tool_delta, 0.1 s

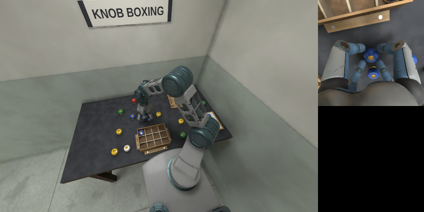R -103 703 471, 0 100 0, -75 0 66, 48, tips 0 -33 157, 34 0 158, 0 33 158, -34 0 158. Base. Camera 742, 0 77 64, 100 0 0

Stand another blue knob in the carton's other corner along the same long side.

R500500503500500500473t500512500i488500500m500488500r513500500 B500500500
